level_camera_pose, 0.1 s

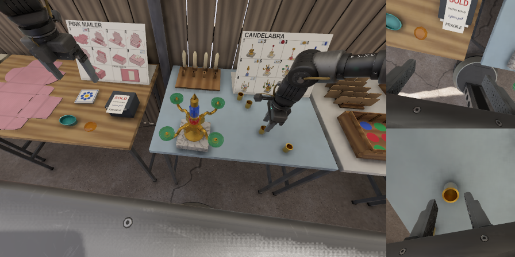R 325 563 388, 1 100 0, 17 0 98, 45. L -366 320 402, 0 100 0, 99 0 -12, 110. Base. Camera 634, 0 84 54, 100 0 0
R581641347501600500517500598045 L408580351500600500599500488110 B500500500

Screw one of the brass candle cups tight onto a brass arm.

R581648347 L409580351
